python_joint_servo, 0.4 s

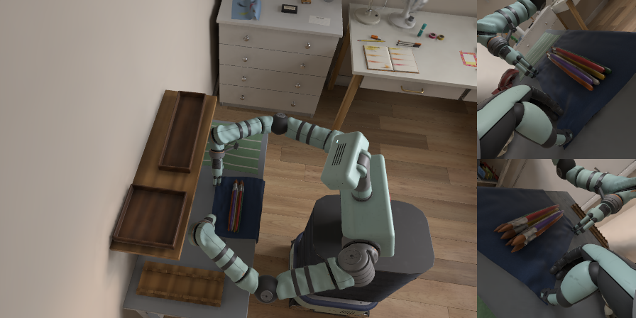R joints 89 48 -47 69 133 -96 -26, 648 -119 813, 1 1 -100, -2 100 1, 25, tips 12 21 105, 18 58 105, 3 58 105. L joints 82 35 -24 70 121 -115 -13, 642 103 813, 1 1 -100, 1 100 1, 24, tips 13 -21 105, 18 -57 105, 3 -58 105. Torso joints 85. Base. Camera 523 629 2111, 3 -55 -83, -99 -12 4
right.servo_j([1.561, 0.835, -0.818, 1.204, 2.318, -1.670, -0.449])
right.gripper.move(0.025)
right.move_thumb(0.012, 0.021, 0.105)
right.move_index(0.018, 0.058, 0.105)
right.move_middle(0.003, 0.058, 0.105)
left.servo_j([1.429, 0.616, -0.415, 1.224, 2.107, -2.008, -0.223])
left.gripper.move(0.024)
left.move_thumb(0.013, -0.021, 0.105)
left.move_index(0.018, -0.057, 0.105)
left.move_middle(0.003, -0.058, 0.105)
torso.move(0.085)
base.move(0.000, 0.000, 0.000)

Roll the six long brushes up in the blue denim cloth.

right.servo_j([1.560, 0.828, -0.818, 1.203, 2.313, -1.665, -0.450])
right.gripper.move(0.009)
right.move_thumb(0.013, 0.030, 0.105)
right.move_index(0.018, 0.049, 0.105)
right.move_middle(0.003, 0.050, 0.105)
left.servo_j([1.432, 0.609, -0.421, 1.218, 2.100, -2.007, -0.222])
left.gripper.move(0.009)
left.move_thumb(0.012, -0.029, 0.104)
left.move_index(0.018, -0.050, 0.105)
left.move_middle(0.003, -0.050, 0.105)
